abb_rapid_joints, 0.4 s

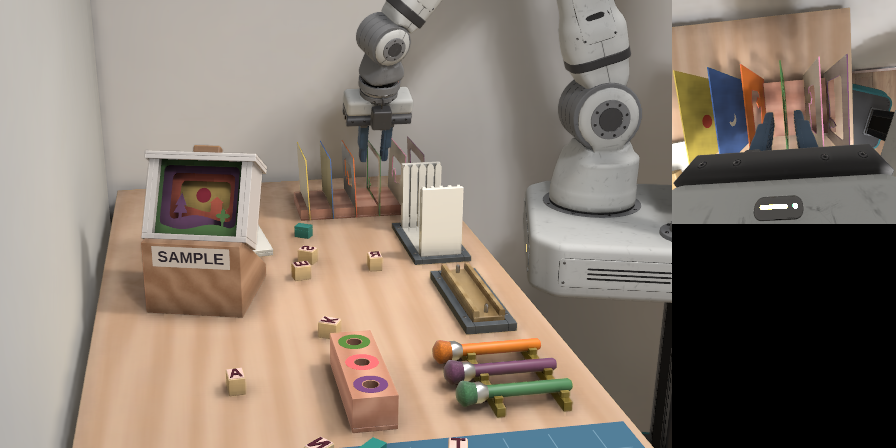R joints -13 9 131 -30 42 108, 440 12 903, 10 -32 -94, -95 -31 0, 26. Torso joints 414. Camera 249 1658 1364, 15 -93 -34, -99 -15 -1
MoveAbsJ [-13.1,9.1,131.2,-30.1,42.0,108.4], vmax, fine, tool0;
g_MoveTo 26.3;
Set_torso [414.4];

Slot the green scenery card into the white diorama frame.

MoveAbsJ [-13.2,9.2,131.2,-30.3,42.2,108.6], vmax, fine, tool0;
g_MoveTo 0.3;
